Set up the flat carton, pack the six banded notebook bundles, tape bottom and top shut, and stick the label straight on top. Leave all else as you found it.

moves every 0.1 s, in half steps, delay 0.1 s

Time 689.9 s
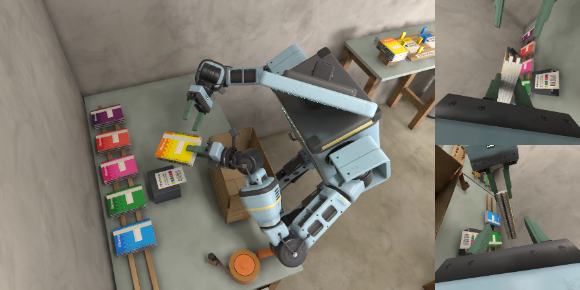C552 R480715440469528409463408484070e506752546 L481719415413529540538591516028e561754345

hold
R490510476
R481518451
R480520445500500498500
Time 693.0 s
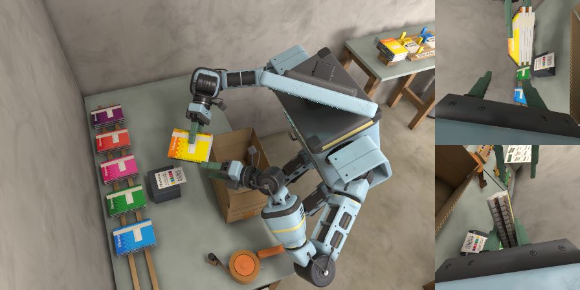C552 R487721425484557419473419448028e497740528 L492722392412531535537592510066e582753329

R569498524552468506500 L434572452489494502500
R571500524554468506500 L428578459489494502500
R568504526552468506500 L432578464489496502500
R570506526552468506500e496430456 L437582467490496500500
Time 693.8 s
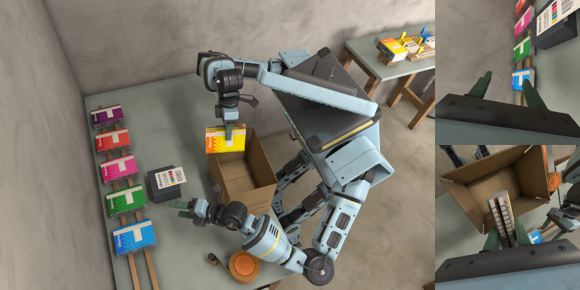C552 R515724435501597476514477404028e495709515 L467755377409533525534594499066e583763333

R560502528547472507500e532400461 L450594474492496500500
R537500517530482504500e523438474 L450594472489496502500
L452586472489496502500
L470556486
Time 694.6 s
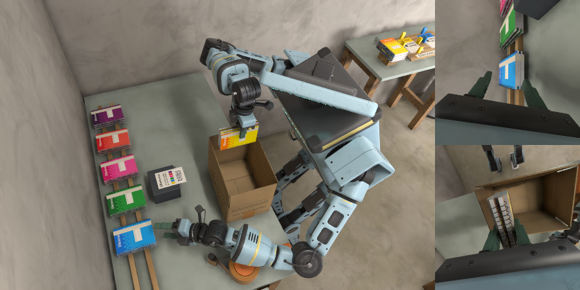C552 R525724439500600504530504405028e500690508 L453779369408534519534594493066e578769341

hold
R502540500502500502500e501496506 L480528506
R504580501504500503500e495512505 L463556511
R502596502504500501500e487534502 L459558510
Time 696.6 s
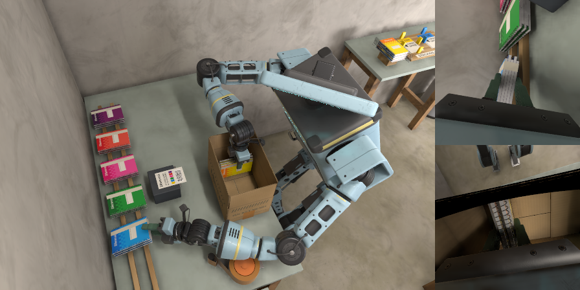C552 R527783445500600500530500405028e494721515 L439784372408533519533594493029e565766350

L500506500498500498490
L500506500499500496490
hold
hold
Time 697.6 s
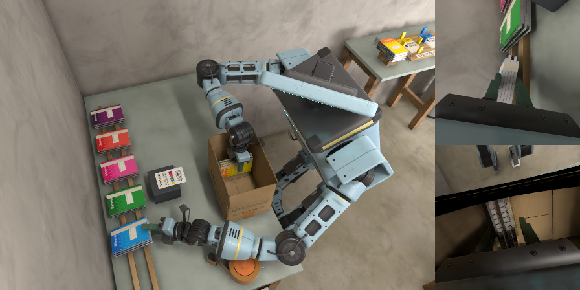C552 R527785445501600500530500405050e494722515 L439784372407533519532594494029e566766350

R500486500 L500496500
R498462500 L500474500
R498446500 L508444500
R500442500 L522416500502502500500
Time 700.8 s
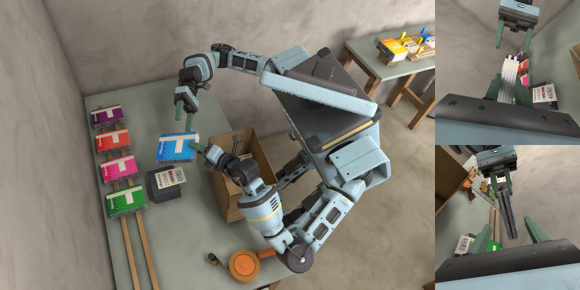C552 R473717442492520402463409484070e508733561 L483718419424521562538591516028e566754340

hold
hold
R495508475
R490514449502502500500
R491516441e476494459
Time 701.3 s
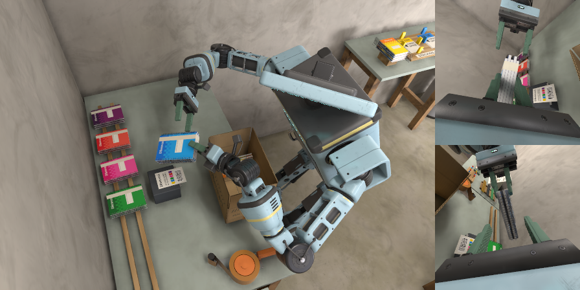C552 R473718438492520402463409484070e506733557 L483717420424520562537591516028e566754340

R493512452500502502500
R496510460
R497508463
R497508461
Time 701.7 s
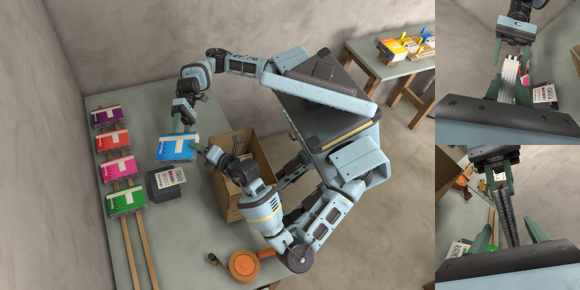C552 R471721428491520403463408484070e502733549 L483717420424520562537591516028e566754340

R497508463500500500460
R498506477500500500460
R499502494500500500460
R500500502500502500460
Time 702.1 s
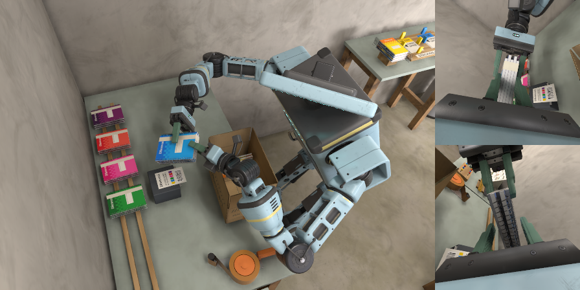C552 R470722421491520403463408484040e500733545 L483717419424520562537591516028e566754340

R500500502500502500467
hold
hold
hold
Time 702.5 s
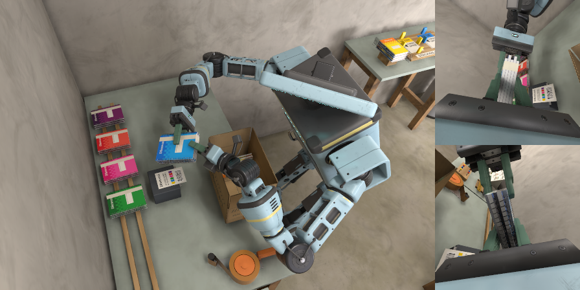C552 R470722422490520403463408485028e500733545 L483718420425521562538591515028e566754340

L500498500500498502538
hold
R502502500502500500500
hold
L500502500
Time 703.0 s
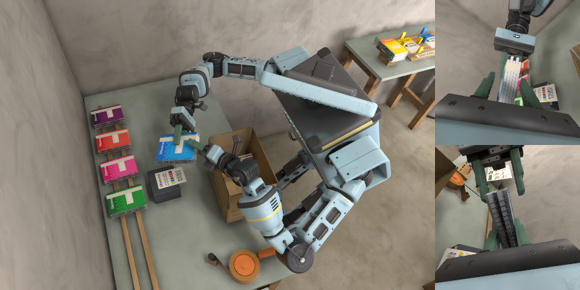C552 R470722422490521403463409484028e500733545 L483717419424520562537592516060e565754340

hold
L520496483
L556490454
R518498501511494504500 L574488425
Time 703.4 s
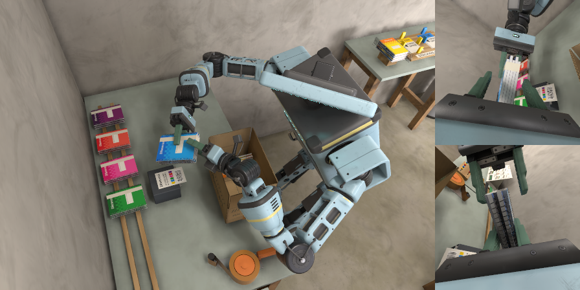C552 R470722422490521403463409484028e500733545 L484717418424520562537592516066e567754339

R549498501531484508500 L563492406
R569496503546478513500e489432484 L548496399e596488445
R574498506552476514500e489422473 L543500396e599488454
R573496510552474514500e489426463 L543500396e599484460
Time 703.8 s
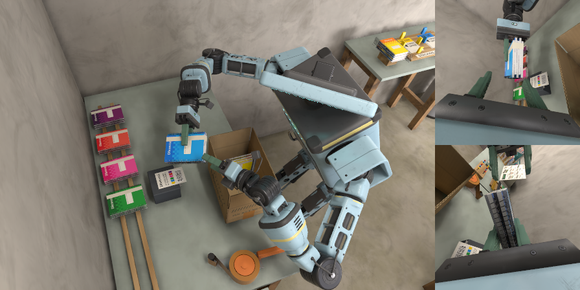C552 R481722422499545411473414457028e498721542 L499715397424520562537592516066e591751324

R573498510552474514500e491430453 L540498398500500498500e594482467
R573498510552474514500e494426446 L532498421
R571500512552474514500 L516498462
R571504514552476514500
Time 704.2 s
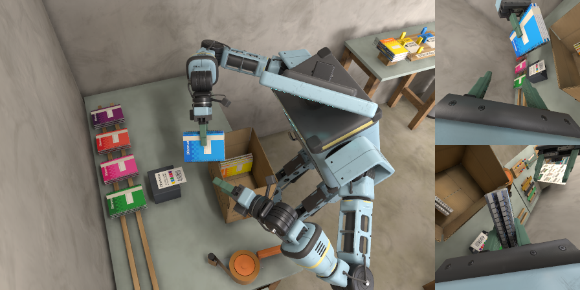C552 R495722424507573432490432427028e497709534 L506715379424521562537591516066e605748319

R571506514552476514500 L498500502
R571506514552474514500
R569506513552474514500
R569504513552476514500e525442415
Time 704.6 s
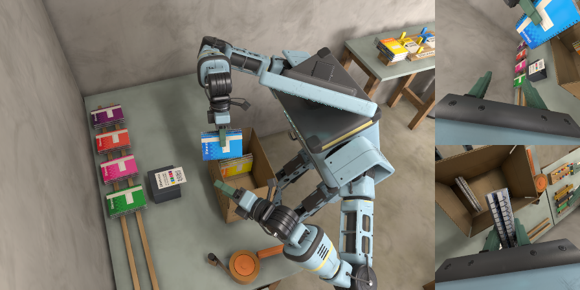C552 R510724427507594467511466407028e498696518 L506715378424521562538591516066e606748319

R569502513552476514500e531446412
R553500510540480512500e528462430
R526500505519490506500e515484466
Re503496494
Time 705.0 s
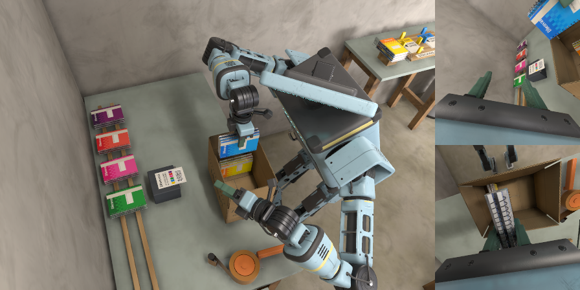C552 R525725430499600505530505405028e504685500 L506715378424521562538591516066e606748319

hold
hold
R504544501502500500500
R506588501504500501500e485536495
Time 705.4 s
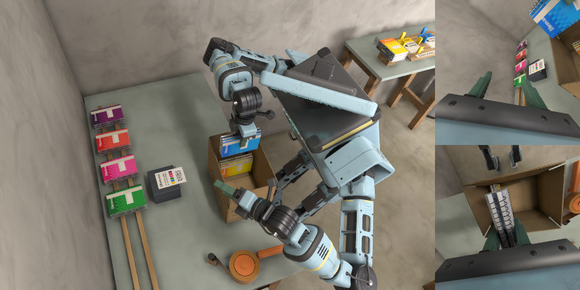C552 R525726430499600505530505405028e503687500 L506715378424521562538591516066e606748319

R506606503506500501500e483544493
R505602505e486546489
R509604506504500501500e488544489
R511602506506500501500
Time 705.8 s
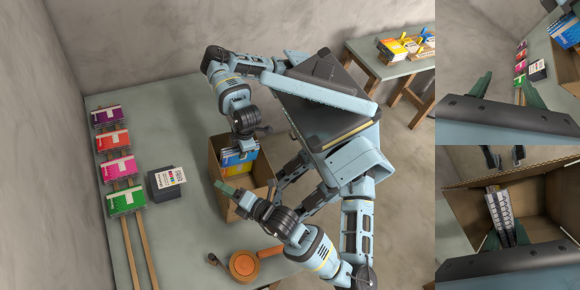C552 R526746431498600509530509405028e501694498 L506715378424521562538591516066e606748319

R513602507506500503500
R515602507504500503500
R511592508
R506578509502500500500e495536495
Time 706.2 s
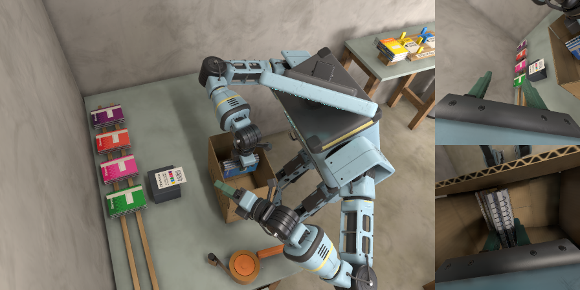C552 R528768432496599512530513405028e499705495 L506715378424521562538591516066e606748319

R498550522
R491526535
R486508542
R488502540
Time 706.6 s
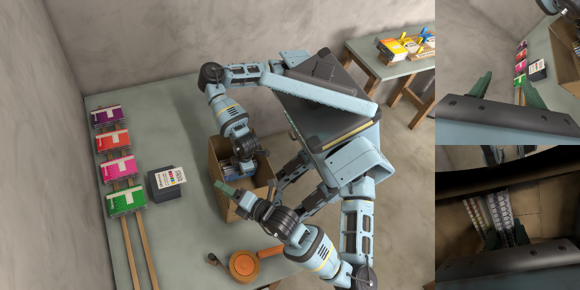C552 R528781438496599513530514405028e496711500 L506715378424521562538591516066e606748319

hold
R500502498
R502512490
R501520496
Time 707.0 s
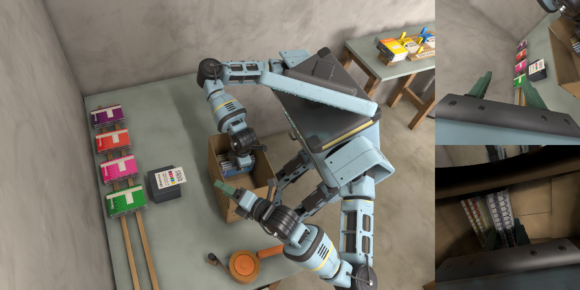C552 R526782442496599513530514405028e496711502 L506715378424521562538591516066e606748319

R499516504493500497500
R498508508487500495500
R499506506489500496500
hold
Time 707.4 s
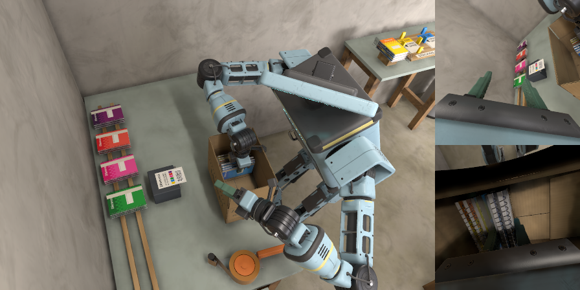C552 R526784442498600507530507405028e495714507 L506715379424521562538591516066e606748319

hold
R500506500
R500508500500500498514
hold
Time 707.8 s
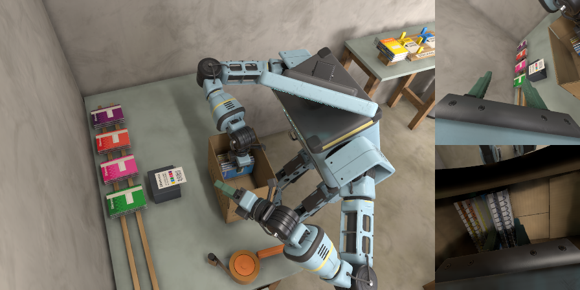C552 R526784442498600506530507405029e495714507 L506715378424521562538591516066e606748319

hold
hold
R500494500
R500474500
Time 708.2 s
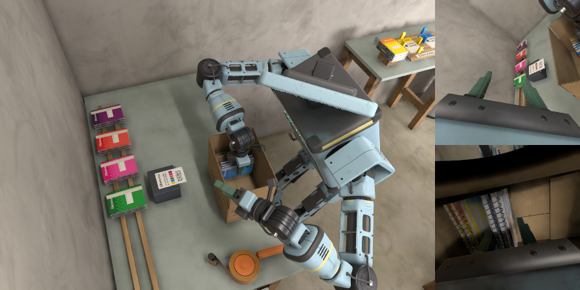C552 R526785442499600506530507405042e495715507 L506715378424521562538591516066e606748319

R500454498e504468499
R501444496e504462501
R501442496e506462499
R500432498
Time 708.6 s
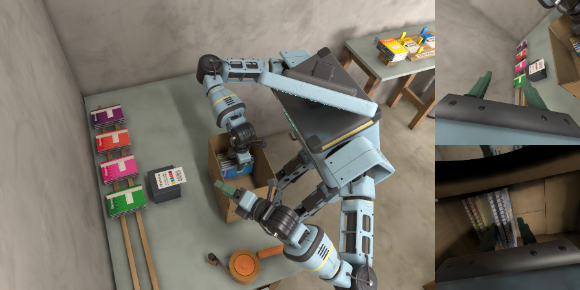C552 R526775441499600506530506405042e496707507 L506715378424521562538591516066e606748319

R498418498
R500414500
R500410500
R498410500e515448505
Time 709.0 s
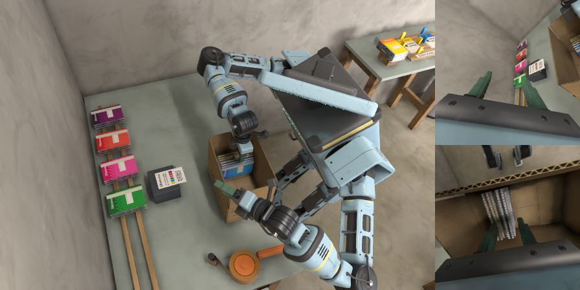C552 R526757441499600506530506405042e498698509 L506715378424521562538591516066e606748319

R494410499498502502524
R474418499486514508500
R445434499473526513500
R416462504468530516500
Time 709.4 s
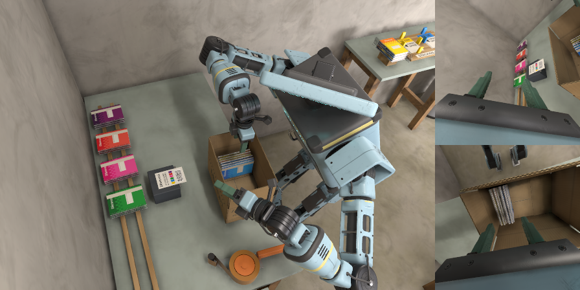C552 R524741441496600502526503403065e500691512 L506715378424521562538591516066e606748319

R395486508468530516500e498514581
R386498508469530514500e500522575
R386498508469530514500e501526569
R384498510468530516500e502530564
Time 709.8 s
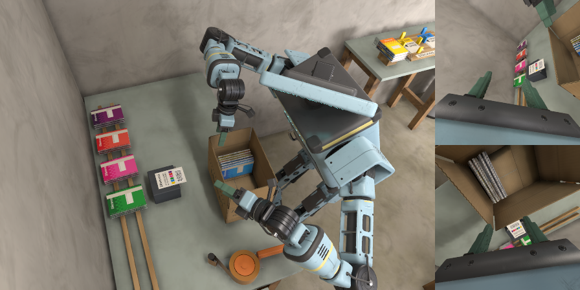C552 R500735442481596478502478402066e500694532 L506715378424521562538591516066e606748319

R386498510468528516500e503530556
R384498510468528516500
R384498510470530517500
R386500512470530517500
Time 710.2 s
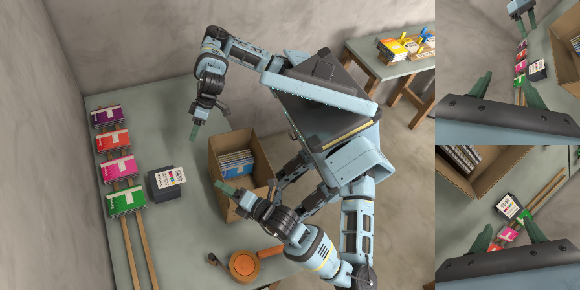C552 R475734445465586462485455412066e501701542 L506715378424521562538591516066e606748319

R386502510468530516500e503528527
R390514511466532516500
R398530511464532517500
R415558510464532517500 L500500500
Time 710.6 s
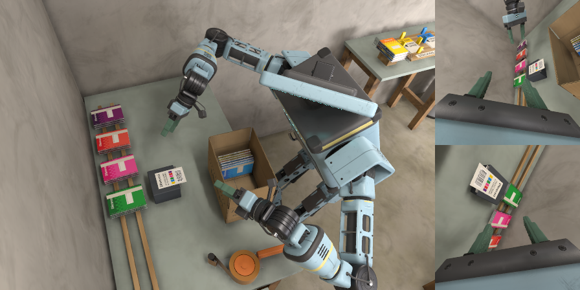C552 R451736447446570454473434430066e501709547 L506715378424521562538591516066e606748319

R431580509466532518500
R448592504468530516500
R456596504468530516500
R458598504466530516500
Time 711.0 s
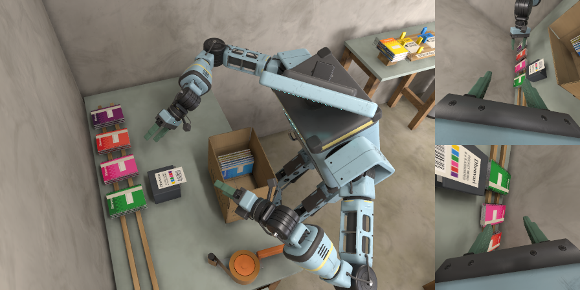C552 R436753449427551454469416455066e500726548 L506715378424521562538591516066e606748319

R458598506466530516500
R456596508468530516500e512600470
R460588506473526515500e515590466
R477556504482516511500e513558476
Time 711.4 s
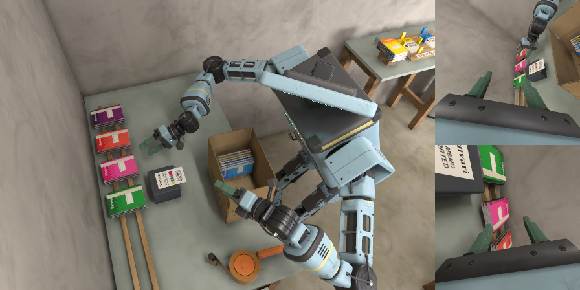C552 R427774451413532462472405483066e503747542 L506715378424521562538591516066e606748319

Re506524491
hold
hold
R481530492
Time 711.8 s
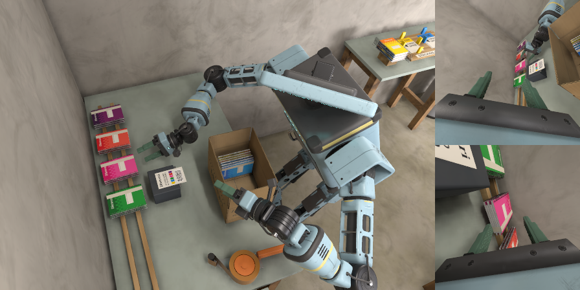C552 R425778452411527464475404490066e504751541 L506715378424521562538591516066e606748319

R464558485
R461562482
R466542485
R471522490
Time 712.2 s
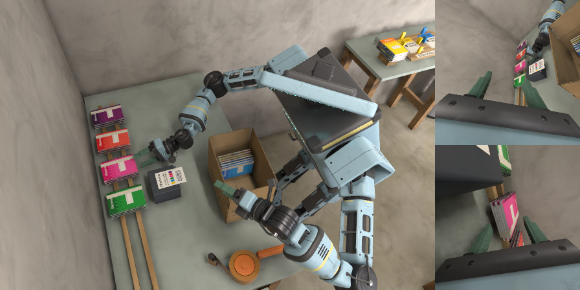C552 R418789449411527464475404490066e504756533 L506715378424521562538591516066e606748319

R473508491
R469510490
R469508490
R477502491
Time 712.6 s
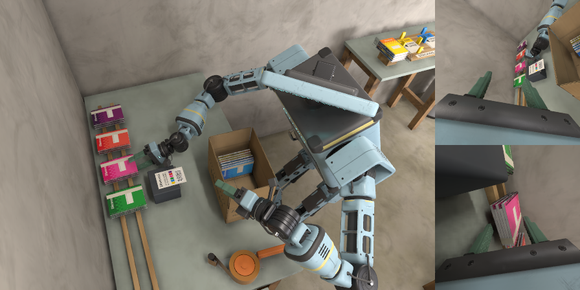C552 R413789447411527464475404490065e503756529 L507715379424521562537591516066e606748319

R487494495
R496486499
R502480500500500502460e495484507
R504486503500500500460e497486507
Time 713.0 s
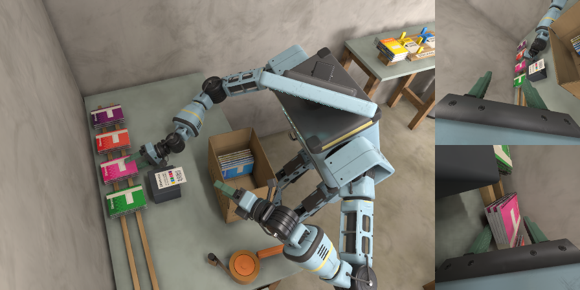C552 R411788446411528464474404490066e502755528 L506715378424521562538591516066e606748319

R502494502500500500460
R500500500500500500460
R500500500500500500467
hold
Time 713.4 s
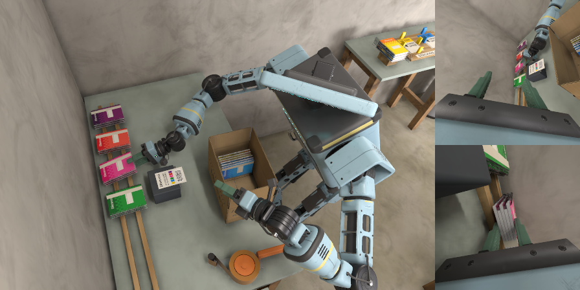C552 R411786446411527464475404490029e502753529 L506715378424521562538591516066e606748319

hold
hold
hold
R502484500 L482496539496492499504
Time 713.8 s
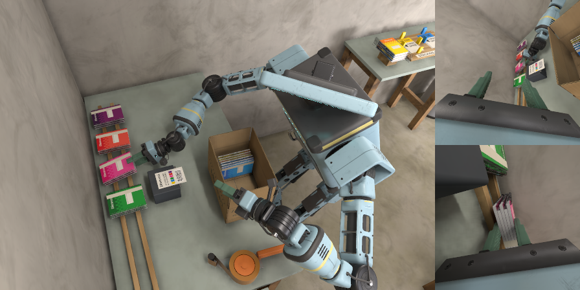C552 R411786446410526464476403491028e502754529 L506715378424521562538591516066e606748319

R504458501 L464492579494486497500
R511430504500496498500 L458488598493482497500
R524410505498492500500 L459490596492480498500
R541408500496486497500e494446550 L460496592492480498500
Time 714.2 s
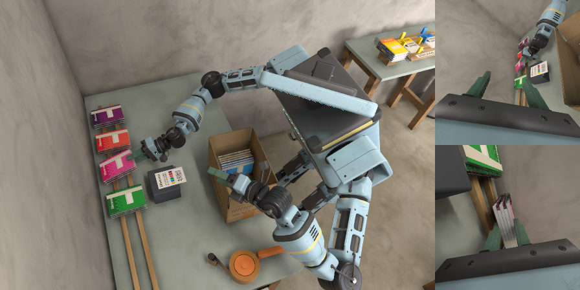C552 R413776447412528463474404490028e500746534 L499714394418525552538591515070e585747324

R553412492493478497500e498446553 L460504592493480497500
R560416487491472494500e502448551 L459510594493480497500
R562420484491470492500e506448550 L462510588492482498500
R564418484491470494500e508446544 L479506553494488499500
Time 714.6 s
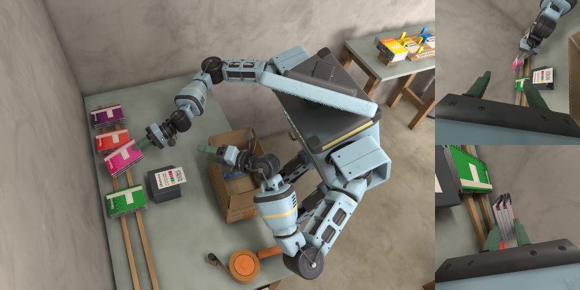C552 R425758445421531447471405489028e501734545 L490715414413529539538591516070e562746340

R567418482489470494500e510444543 L495502517
R567420482489470492500
R569422481489468492500
R574428484491468492500
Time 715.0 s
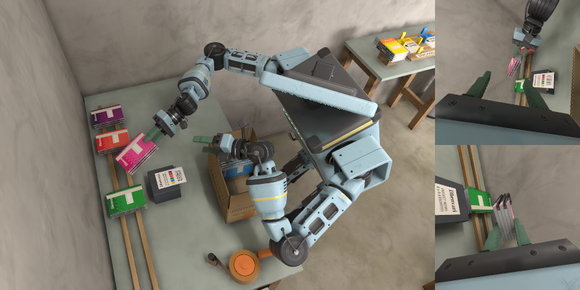C552 R440741441437531429467406488028e503722553 L488715418411530535537591516070e559745342

R581432483491470492500
R585436484489470492500
R585440484489470492500
R582442486489472494500
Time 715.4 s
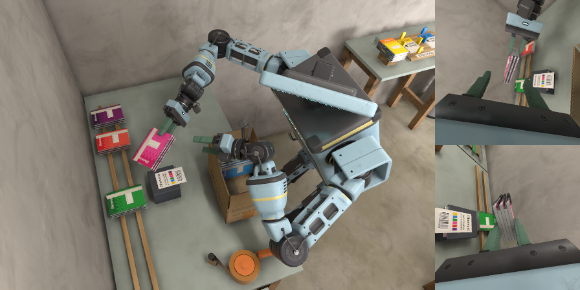C552 R458728438457530415464408485028e506710558 L488715419411530535537591515070e559745342

R576446486491474494500
R553462490493480495500e511462504
R522482494e506478501
hold
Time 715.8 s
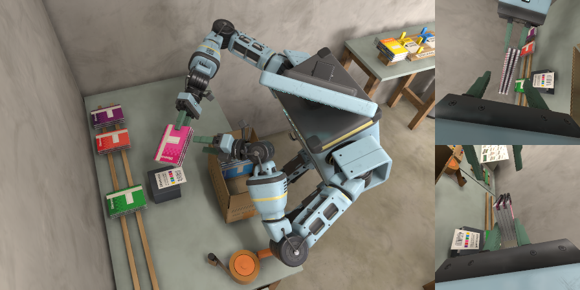C552 R471719436473527408463409484028e509703560 L488715419411530535537591515070e559745342

hold
R498496502498500502500 L475512505
L451522511
L446524514
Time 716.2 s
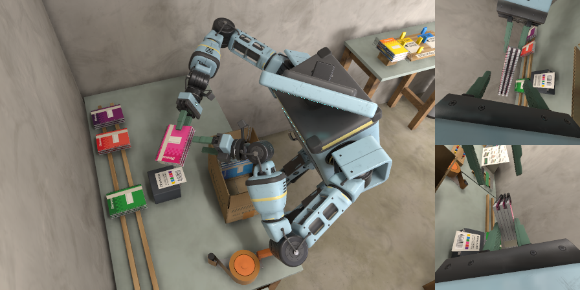C552 R471719436473527407463408484028e509703560 L485717419411531535538591516070e558747344

L455518514
L461514513
L465514513
L467514514
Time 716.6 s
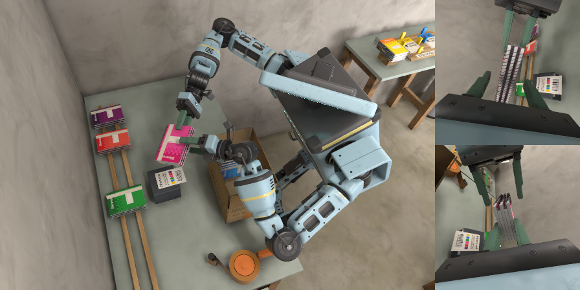C552 R471719436473527407463408484028e509703560 L475721422411531535538591516070e555748349

L467512512500500500460
L480506508500500500460
L493502503500500500460
L500500500500500500460
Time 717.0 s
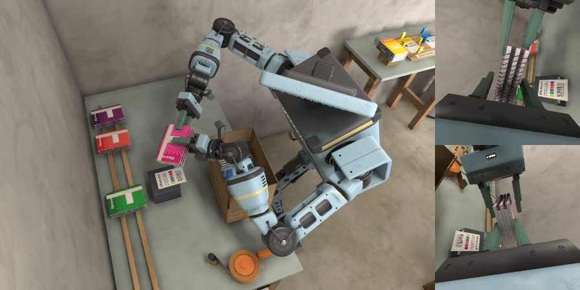C552 R471719436473527407463409484028e509703560 L469723424411531535538591516043e553748351

L502500500500500500464
R500496500
hold
hold
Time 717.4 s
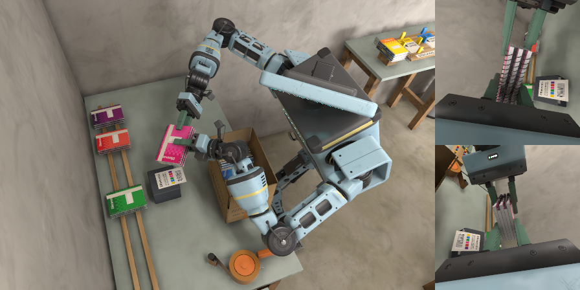C552 R471719436473527408463409484028e509703560 L469723424411530535538591516032e553748351

R498496500498500500538
hold
R498498500
hold
